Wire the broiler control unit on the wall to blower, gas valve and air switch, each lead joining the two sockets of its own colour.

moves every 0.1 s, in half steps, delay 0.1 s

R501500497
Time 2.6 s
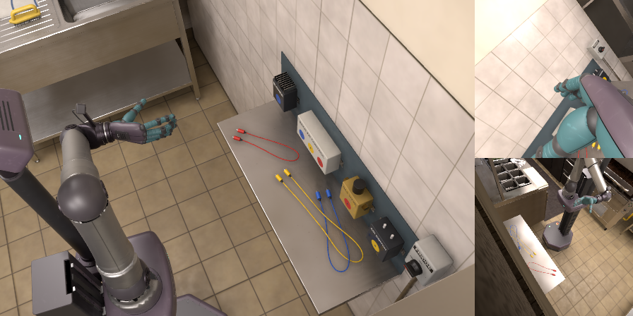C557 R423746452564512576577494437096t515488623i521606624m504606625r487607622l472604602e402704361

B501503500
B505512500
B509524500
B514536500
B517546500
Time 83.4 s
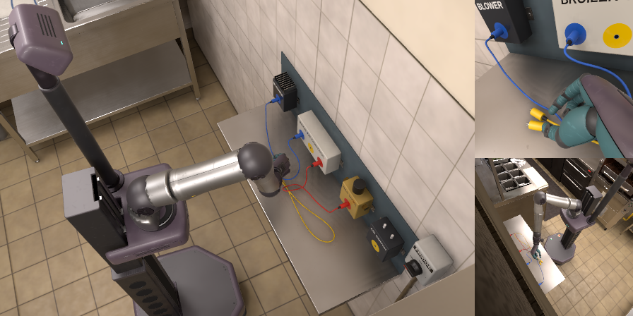C557 R501875489461570560584500555006t515532625i515561625m506544574r490541566l479539560e489758413

hold
R491506508t500503499i500498499
R484516519t500508498i501494498m500500499r500500499l500500499
R480524524t500503499i500499500m499500500r500499500l501500500
R483526521t501506498i501496499m500500499r500500499l500500499
R487522513t501509497i501492497m500500497r500500497l501500497
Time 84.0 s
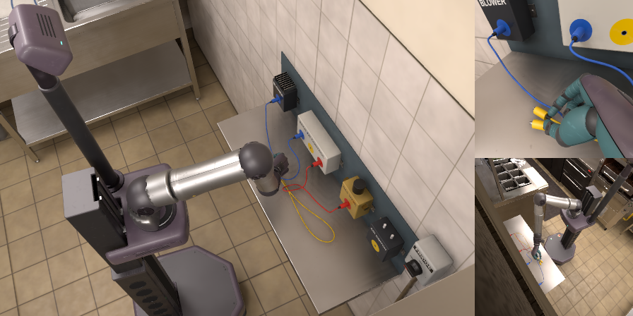C557 R499877491461570560584500555000t515537623i516558624m506544574r490540565l479539559e490760415

R491518508t501510497i502490497
R495512503i501493498m500500497r500500497
Rt500498501i500502501m500500497r500500497l501500498
Rt499494502i499506502m500500504r500500504l500500503
Rt499493502i499505502m500499504
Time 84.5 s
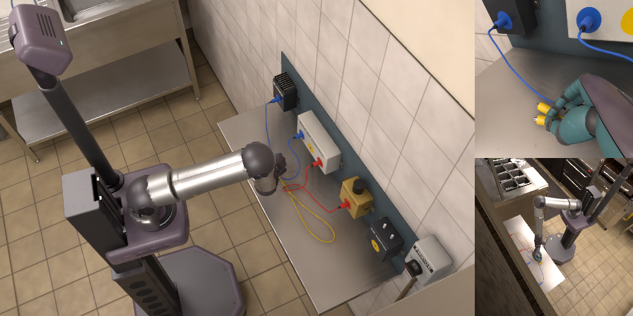C557 R498881494461570560584500555000t516541622i517554624m506544569r490540561l479539556e491764417

Rt499494502r499501503
Rt499496501m500500501r500500501
Rt499497501
hold
hold
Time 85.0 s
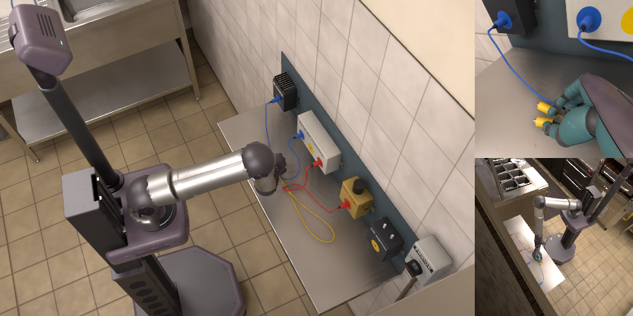C557 R498881494461570560584500555003t515533625i516558625m506543574r490540566l479539559e491764417

hold
Rt500501500
R496500498
R492500496t500502499
R488500494
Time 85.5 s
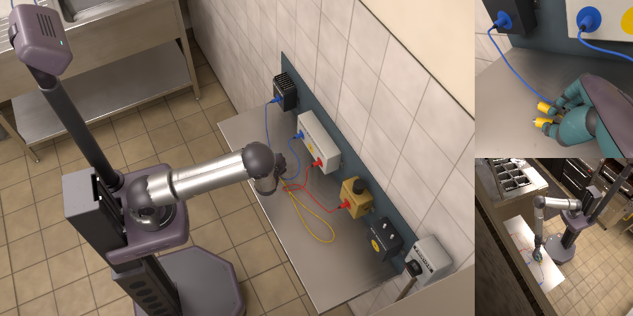C557 R498881494461570560584500555003t515533625i516559625m506543574r490540566l479539559e491764417

R488502494
R488502494
hold
hold
hold
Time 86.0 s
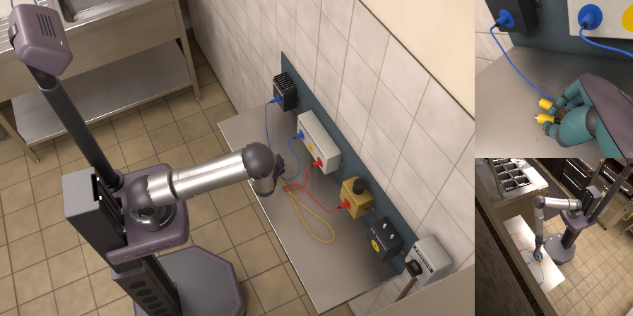C557 R496881493461570560584500555001t515535624i516559625m506543574r490540566l479539559e491764417

hold
Rt500504500i499501500
hold
hold
Rt500504500
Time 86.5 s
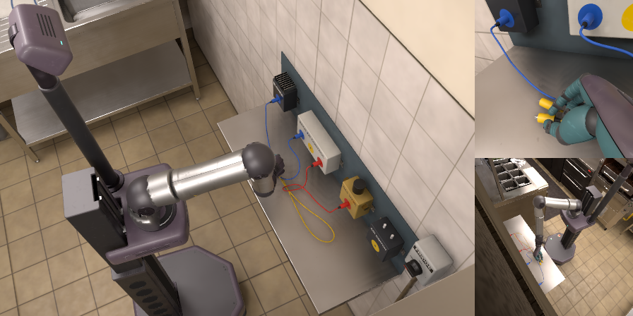C557 R496881493461570560584500555000t515538624i516560625m506543574r490540566l479539559e491764417

hold
Rt500504500
Rt500501500i500498500
Rt500504498i501493498m500500499r500500499l500500499
R498500497t500505498i501492498m500500497r500500497l500500498
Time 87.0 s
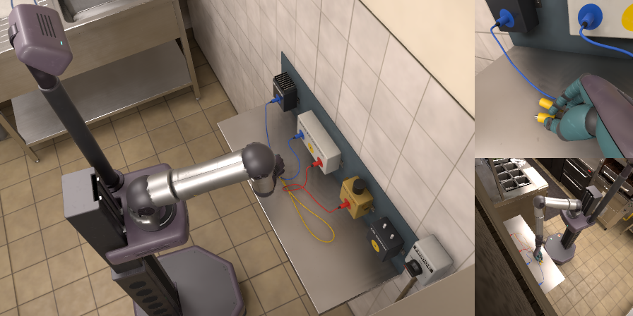C557 R496881493461570560584500555000t515541624i516560626m506543574r490540566l479539559e491764417

R494498495l500500497
R489498488m500500497r500500497
R483498482t500505498m500500497r500500497l500501498
R480500478i501495498m500500497l500501498
R477500477m500500497r499501498
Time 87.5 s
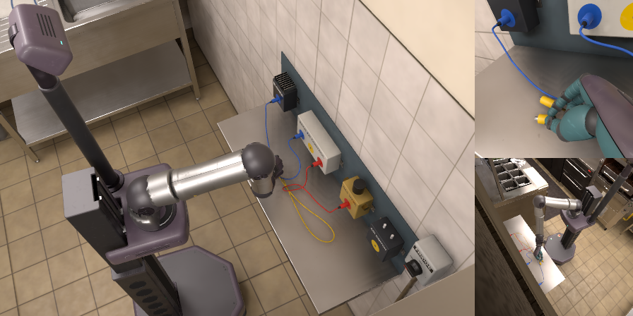C557 R494881491461570560584500555000t515544623i516557625m506544569r491540561l478540555e491763416

R481500479t500504499i501494498
Rt501505498r500501499l500501499
R493500493t501506498i501492498m500501498r500501498l500501498
Rt500507497i501491497m500501498
Rm500500497r500501498l500501498
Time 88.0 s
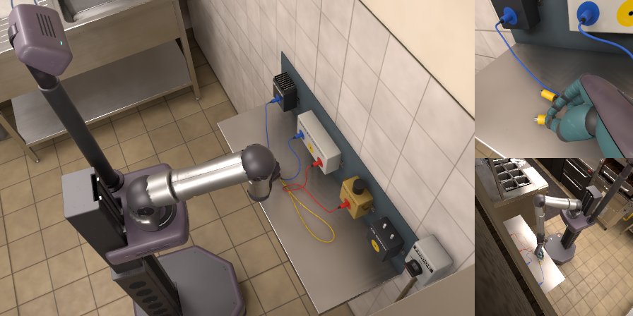C557 R492881488461570560584500554000t516544623i516556625m507545566r490542559l478541553e491763415

Rm500500498r500501498
Rt500507498m500500498l500500499
R499494498t500503499i501495498m500500501r500500501l501499500
R500486500500502500500t500494501i500502500m500501504r500500503l500500503
R506476505500504500500t500486501i499509500m500499509r500499504l500499504
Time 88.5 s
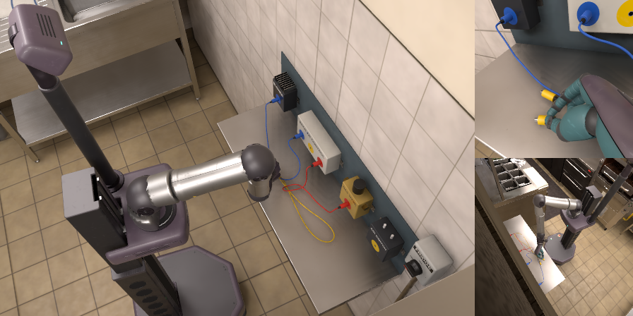C557 R492880488461570560584500554000t516543623i517556624m507545565r490542558l478541553e491762415

R513472515500506500500t499485501i498510501m500500506r500498507l501498506
R524476527500506500500
R532484536500506500500m499500502r500499504
R537496543500506500500t500498500m499499503l500500502
R537508543499506498500i500501500m500500502l500500501
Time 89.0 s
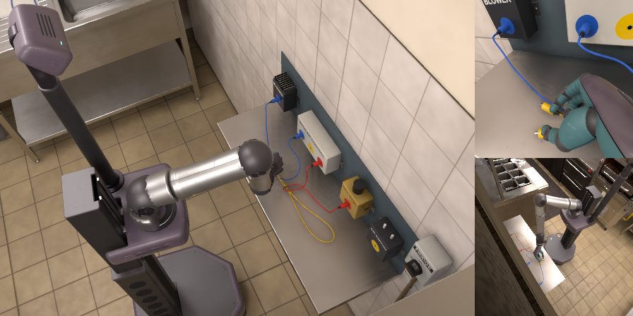C557 R497877494463570561586501551012t515528624i515565625m506544573r490540566l479539559e490760417

R525522533499506498500m500500501
R514532520499506498500
R505534507
R501528502
R499518498
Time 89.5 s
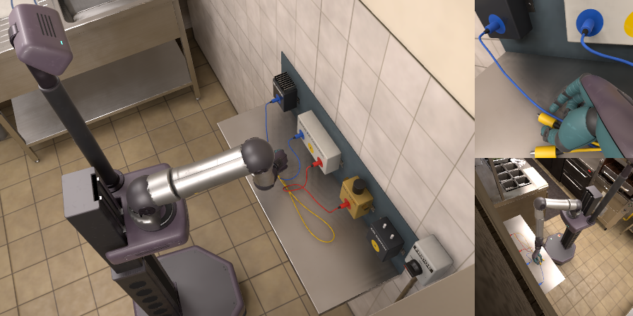C557 R500882498466571562588500548013t515527624i515566625m506544574r490540566l479539559e491764421

hold
R499502498
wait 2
R500490500
R498480501
R496468505
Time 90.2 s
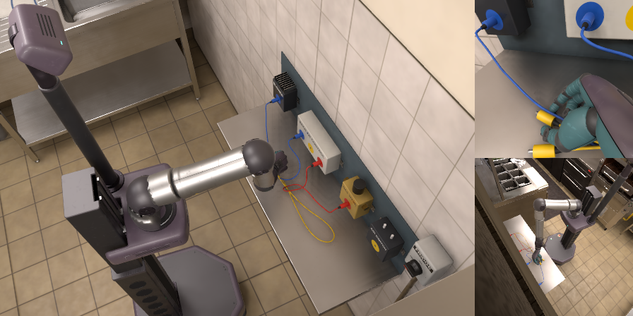C557 R500883499466571562588500548013t515527624i515566625m506544574r490540566l479539559e491766422

R491462508
R481466515
R471474522
R464490529
R464502529
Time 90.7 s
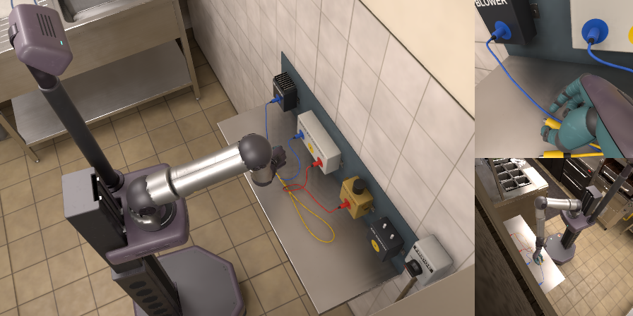C557 R498877501466571562588500548013t515527624i515566625m506544574r490540566l479539559e489761423

R472514526
R481524518
R492526510
R502524503
R516518499
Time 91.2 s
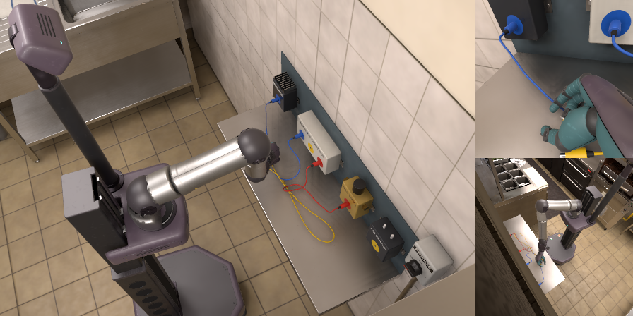C557 R493881506466571562588500548013t515527624i515566625m506544574r490540566l479539559e489764429

R524510493
R528506488
R526500482
R521500474
R515500465
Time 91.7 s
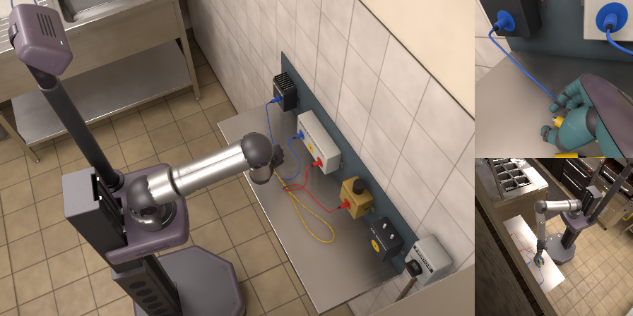C557 R498883505466571562588500548013t515527624i515566625m506544574r490540566l479539559e490766426

R509502464
R508504465
R503504476
hold
hold
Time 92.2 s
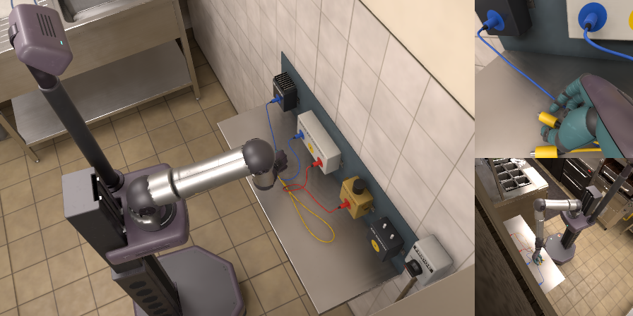C557 R500883499466571562588500548013t515527624i515566625m506544574r490540566l479539559e491767421

hold
hold
Rt499504500i500495500
hold
Rt499504500i500495500
Rt499504500i500494500
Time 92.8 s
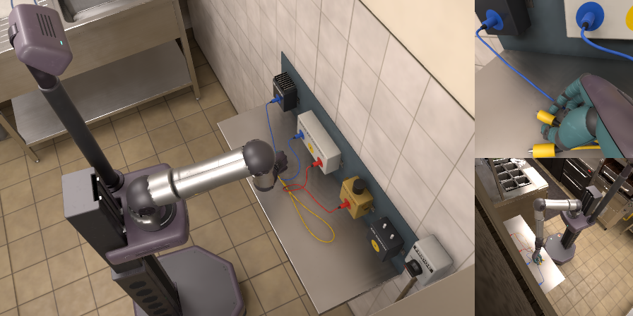C557 R500884499466571562588500548008t516530624i515562626m506544574r490540566l479539559e491767421

Rt499504500
R499500498t499501500i500498500
Rt500511497i502487496m500500499r500500499l500500499
Rt501521493i504478492m500500497r500500497l500500497
Rt502527489i505473487l501500497
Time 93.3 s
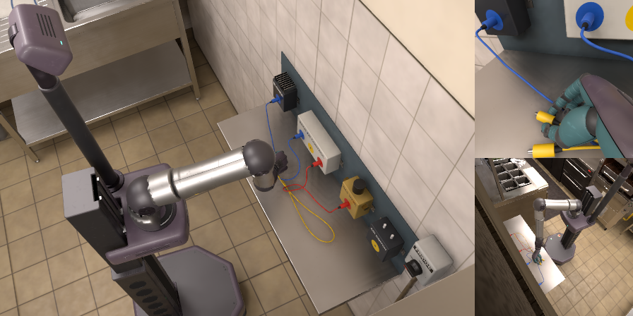C557 R500883498466571562588500548004t516532625i516558626m506544573r490540565l479539558e491767421

Ri505474488m500500497r500500497
R501494497500504500500m500500497r500500497l501501498
R501486494500510500500m500500497l501500498
R502474489500518500500m500500497r500500497l500500498
R503460483502524499500t503520493i504481492m500500497r500500497l500500498
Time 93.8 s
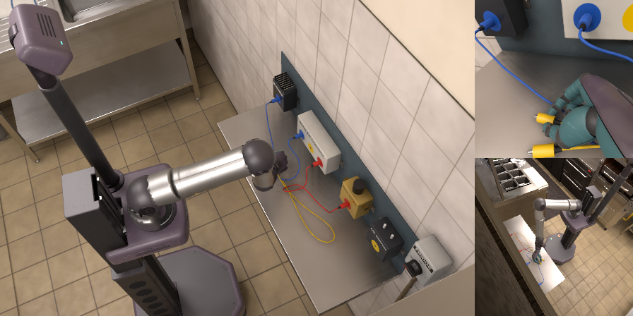C557 R501882498468571563590501544003t513533624i516557626m506544568r490540560l479539555e491765422

R504446478502528499500t503513497i502488496m500500497l500500498
R507434471500532500500m500500497r500501498l500501498
R511420466500532500500m500500497
R514406461500532500500t504513496i501487495r499501499l500501499e452402501
R519398450500532500500e444394490
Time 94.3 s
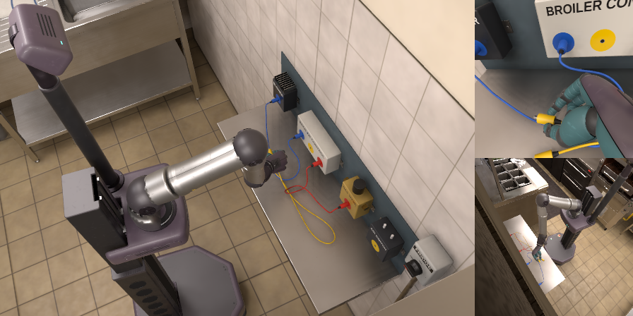C557 R503871494481571568596500526004t512533625i516558626m506544564r491541557l479540552e487755422

R525394437498532501500m500501499r499501499l500501499e435392477
R534402419498534501500
R541416401500532500500r500501499
R549440388500532500500r500502499
R555464379500532500500
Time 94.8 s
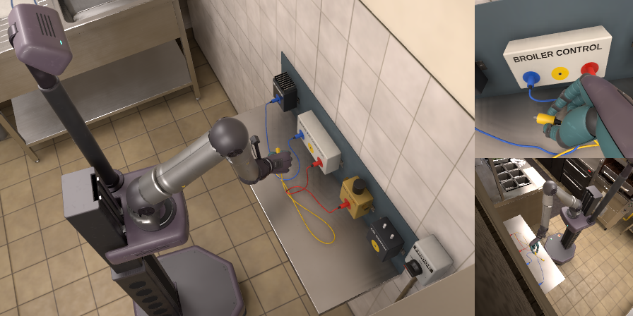C557 R510851479497571570600501504004t513532624i516557626m506545563r490542556l478542551e475734417

R558482375500532500500
R558494373500532500500
R558498373499534498500
R560500372499534498500
R558498373497534499500
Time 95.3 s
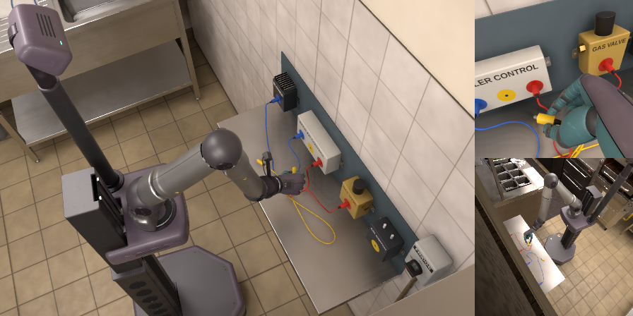C557 R524848452515571569598500479004t513532624i516557626m506545563r490543556l478542551e471730403

R560498372498532501500
R559498374500532500500
R561498373500532500500
R559500374500534500500e501506470
R559498374500534500500
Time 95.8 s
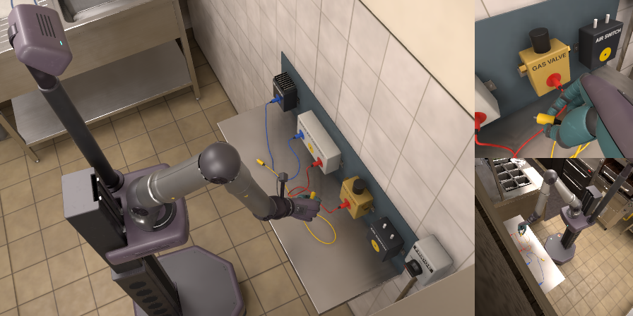C557 R537848426529572563590501457004t513532624i516557626m506545563r490543556l478542551e470730394

R559498374499534498500
R559498374497534499500
R559500374497532499500
R559500377498532501500
R559504384500532500500
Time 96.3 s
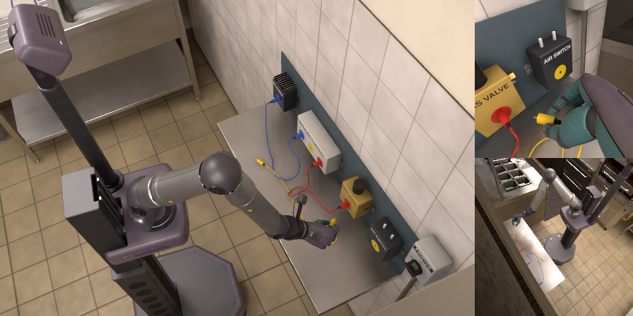C557 R550849401543572555578500438004t513532624i516557626m506545563r490543556l478542551e471733388

R558508394500534500500
R556520415499534498500
R554530441499534498500t503515496i502486495
R551538468497534499500t503518495i503484494
R548534489498534501500t503520493i503481492
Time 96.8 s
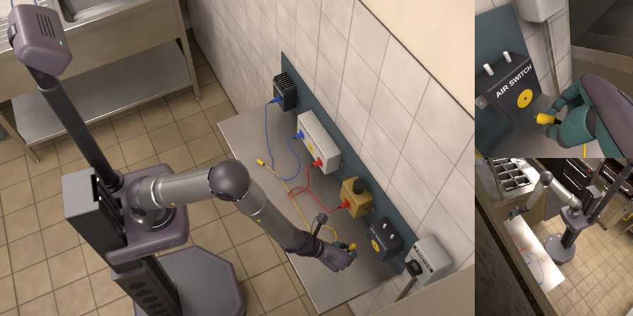C557 R563853384554572543562500422004t512533625i516557626m506545563r490543556l478542551e477739390

R541526503498532501500t504522492i503479491
R534512511498528501500t505524491i504476490
R522504511499520498500t506526490i502474488
R511498509499512498500t509517495i496482492
Rt513510498i498489495
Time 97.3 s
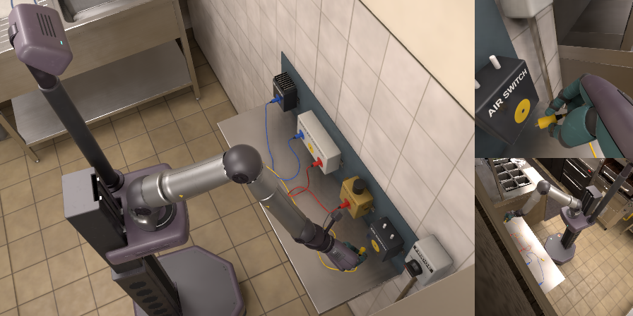C557 R570856384560572533548500412000t506536623i519556626m506545563r490543556l478542551e482744403

Rt514511498
R499500498
Rt505514496i502488496
Rt501514495
hold
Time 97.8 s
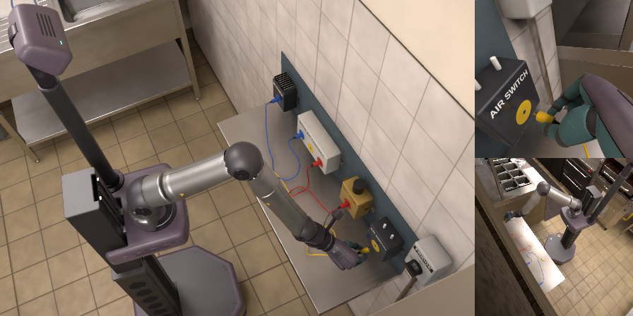C557 R570856385561572532547500412004t517532625i516558626m506545563r490543556l478542551e483745405

hold
Rt500513496i502486495
hold
hold
R504498502500498500500
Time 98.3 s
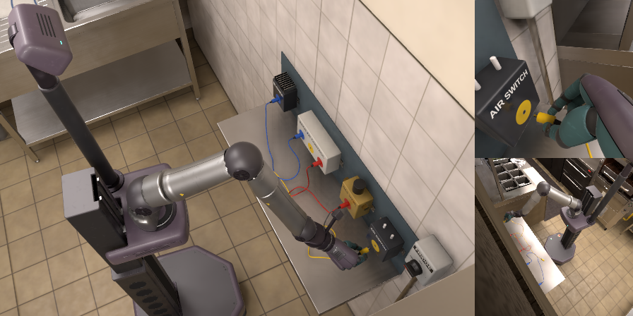C557 R570856385561572532547500412004t514533624i516558626m506545563r490543556l478542551e483745405

R509498506500494500500
R515498507500492500500
R516498506
R515498504500496500500
R513500505
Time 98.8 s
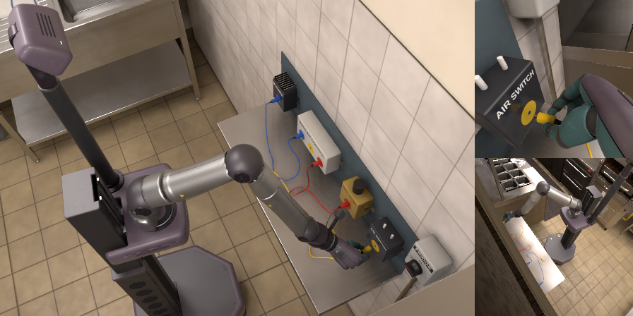C557 R573856386560572534550500413004t514533624i516558626m506545563r490543556l478542551e483745404

R512498506
R512498506t501512497
hold
hold
Rt502514496i503485495
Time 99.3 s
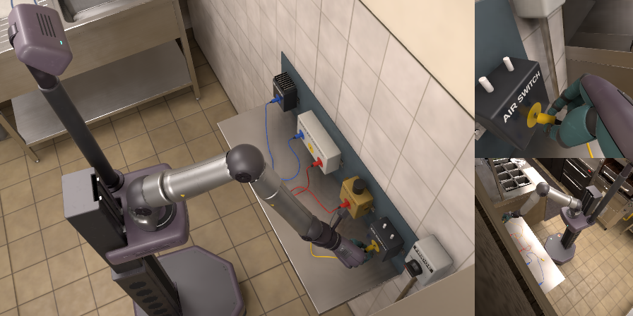C557 R575856387560572534550500414004t512533624i516558626m506545563r490543556l478542551e484746405

Rt503517494i503482493
Rt503519494i503480492
Rt504522492i504478490
R497498502t504525490i505474488
R493498500t505526490
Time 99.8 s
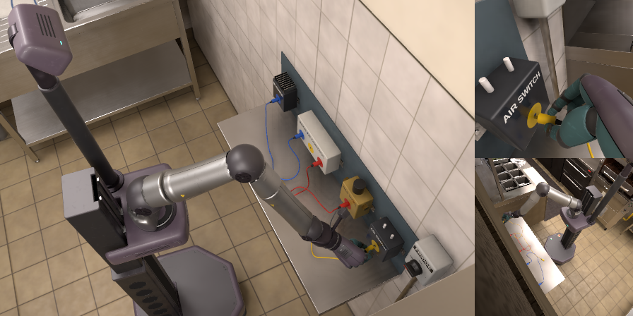C557 R575856387560572534550500414003t511533624i516557626m506545563r490543556l478542551e484746405

R486498497i505474488
R483498492t506520494i503480492
R483498492t507512497i502488496
R488498494
hold
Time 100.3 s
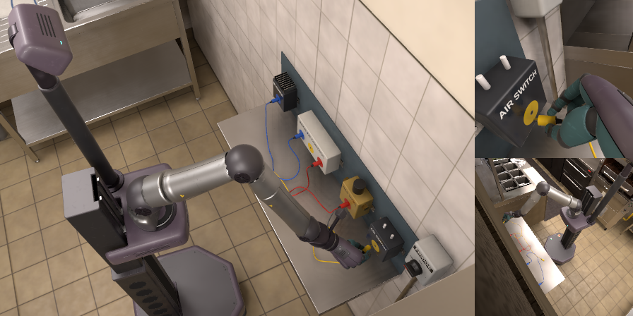C557 R573856386560573535550500414003t511533624i517557626m506545563r490543556l478542551e483746404

Ri501487495
hold
hold
hold
hold
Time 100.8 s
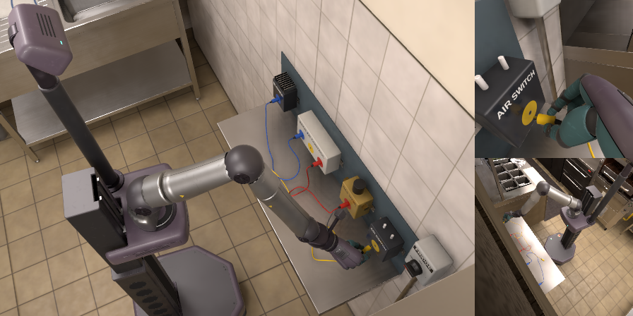C557 R573856386560572535550500414004t513532625i516557626m506545563r490543556l478542551e483745403

R498498501499512503500
R498498504498526504500
R500496507498532504500e506518625
R501496509498532504500t503516495i502485494
R506494508t504519494i503482493
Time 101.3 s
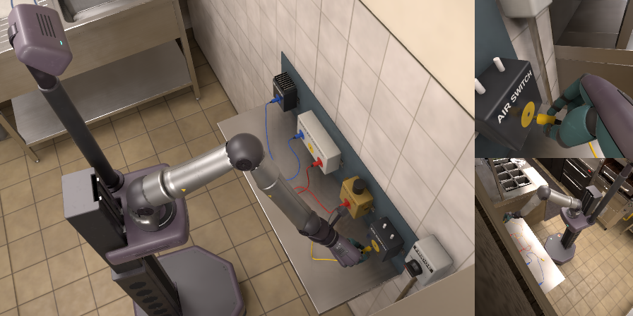C557 R573857386562574527540500408004t513532625i516557626m506545563r490543556l478542551e484746413

R510496508t504521493i503480492
R511496505t505519494i503482493
R511498505500502500500t504513496i502488495
R507498503
Rt504515496i502486495
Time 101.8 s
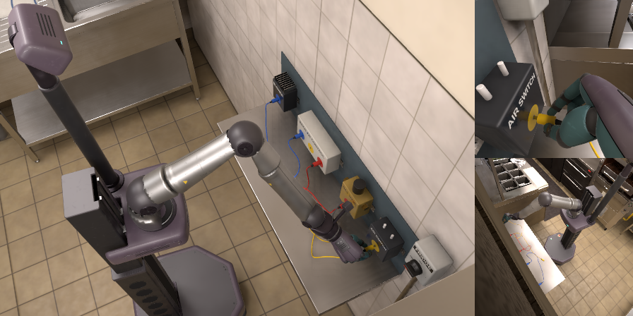C557 R575856387563575522533500406004t512533624i516557625m506545563r490543556l478542551e484750426

hold
Rt504517495i503483494
Rt505519493i504481492
Rt505522492i504478491
R502498503t505525490i503475488
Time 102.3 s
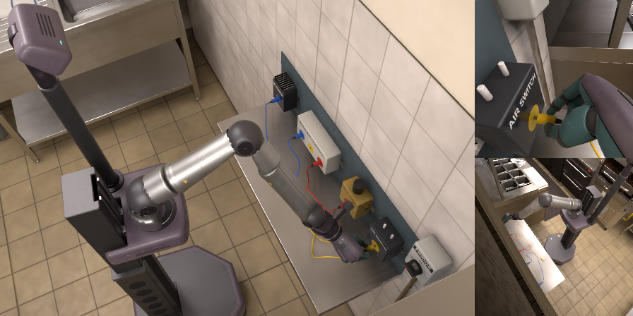C557 R575856387563575521532500405002t512534624i519557626m506545563r490543556l478542551e484750427

R506498505500502500500t506525490i502473487
R507498507
R510498510500504500500i504474487
R508500512t508525490
hold
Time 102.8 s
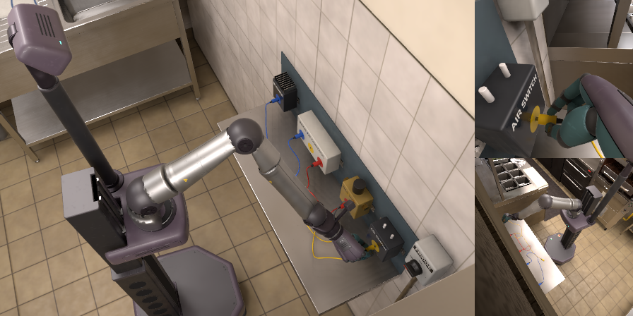C557 R576856387563575520530500405002t510535624i516557626m506545563r490543556l478542551e484752430

hold
hold
hold
R503498505t507519494i503480492
R504498502t502506499i501493498
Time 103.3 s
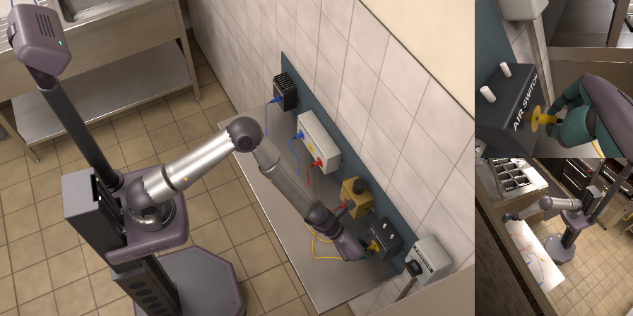C557 R576856388563575520530500405002t510535624i516558626m506545563r490543556l478542551e484752431

Rt500499500i500501500
R501500502t500497500i500503500
R498500501t501495500i500504500
R489500495t504494500i500506499m500498503r500498504l500499504
R480498489500496500500t504497500m500499503r500499503l500499503
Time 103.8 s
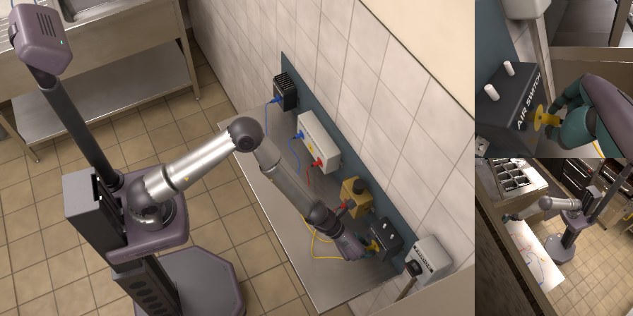C557 R576856388563575520530500405010t511529624i516563626m506545563r490543557l478541552e484752431

R473500485500492500500i499503499m500499507r500498506l501498506
R474506487500488500500t502500500i499500500m500500504r500499504l500499503
R478510489502486499500r500500504l500500503
R485510493m500500502r500500502l500500502
Ri500499500r500500502
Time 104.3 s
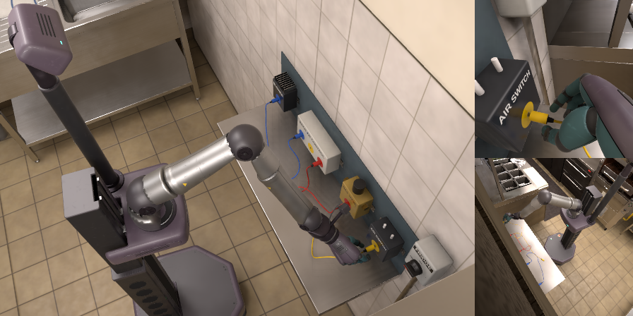C557 R572858386562575524537500407012t514528624i515566625m506543569r490541563l478540558e484748419

Rm500500502r500500502
Rm500500502r500500502l501500501
Rm500500502
R497498499m500500502r500499501
Rt501504500i501496500m500500503
R498498501
Ri500496500
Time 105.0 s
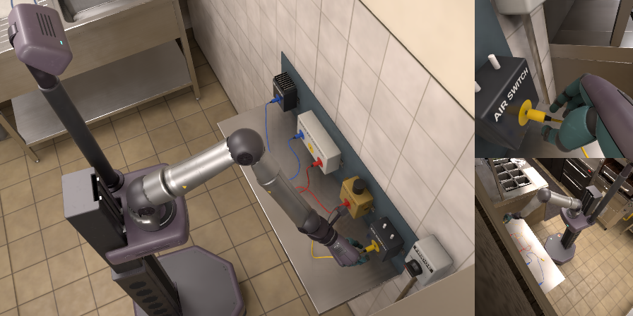C557 R572858386562574525538500407010t514529624i515565625m507543573r490540566l479539559e484747418

Rt500503500i500496500
Rt500503500i500496500
Rt500503500i501495500
Rt500503500i501495500
Rt500503500i501495500
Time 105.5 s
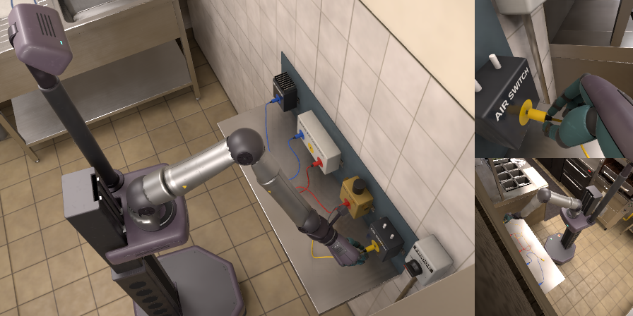C557 R572858386562574525538500407002t515534624i516558625m507543574r490540566l479539559e484747418

Rt500503500i499500500
R498498501t500499500i500498499
R501496502t500504499i501494498m500500499r500500499
R504494502t501508497i502489496m500500497r500500497l500500497
R509492506t501512496i502487495
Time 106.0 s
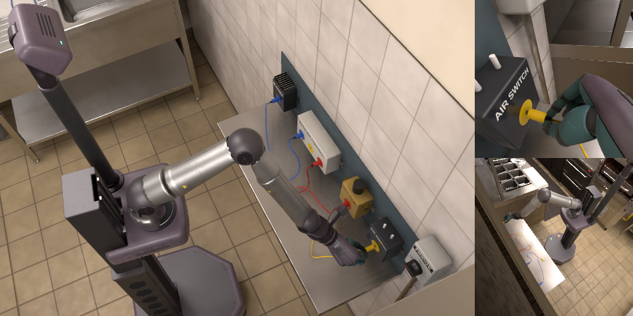C557 R572858386562575525537500407000t515536624i516555625m507543574r490540566l479539559e484747418

R512492511t501512496i502487495m500500497r500500497
R517492515t502513496i503486495m500500497r500500497l501501498
R520494518m500500497r500500497l501501498
R520496518m500500497r500500497l501501498
Rm500500497r500500497l500500498
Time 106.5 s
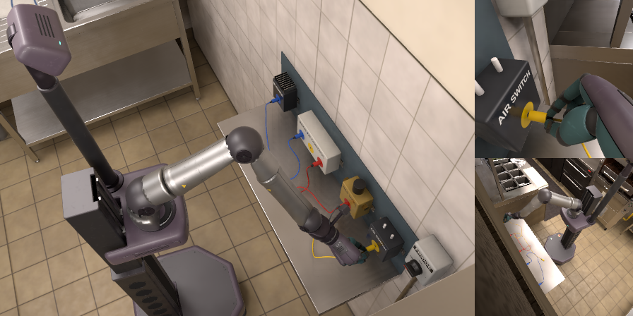C557 R573857386562575525537500407000t514538623i517555626m507543569r490540561l479540555e484748420

hold
Ri501484494m500500497r500501497l500500498
hold
R512498514
Rt503512496m500501498r500501499l500501499
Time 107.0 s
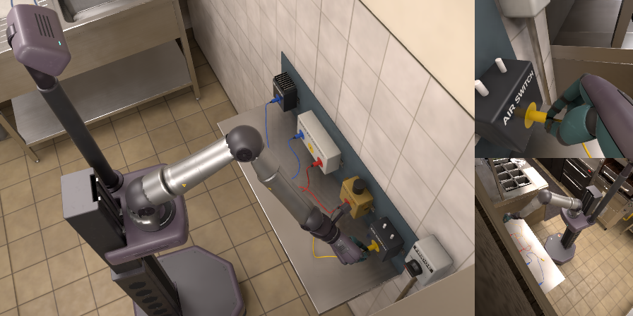C557 R573857387562575524537500407000t513538624i516555626m507543565r490541557l479541552e484748421

R511498512
R505498507t503507497i502490496m500500501r500500501l500500501
R497498499t502497500i500502499m500497504r500499506l501497503
R497498499t502490501i499510500m500499506r500499505l501497506
R496496498t501490501i499511500m500500505l500499506
R489492495t500492501i499511500r500500502
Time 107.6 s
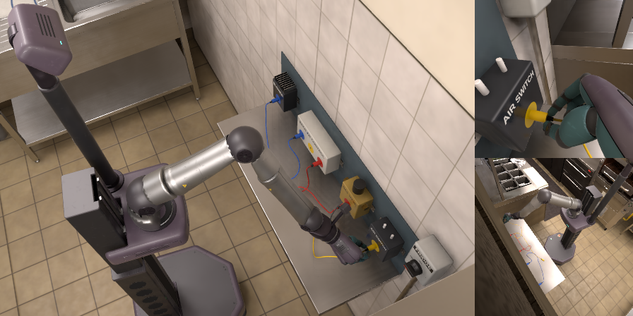C557 R574857387562574525538500407008t515530624i515563625m507543569r490540562l479538557e484748420

R479486490499498498500t500497500i499505500m500500502r500500502l500501503
R467476484498490497500i500501500m499500502
R456470482498480494500i500498500m499500502r500500502
R442464494498470489500m500500502r500500502
R430464514498460487500m500500502
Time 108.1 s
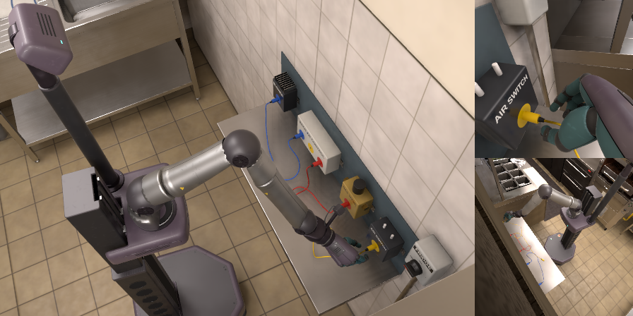C557 R567852384562573529545498411012t515528624i515567625m506543572r490540565l479539560e480741409

R425470547496454488500m500501502
R425478571496450488500
R430488589495448489500
R435494596495448489500
R438498596494448492500
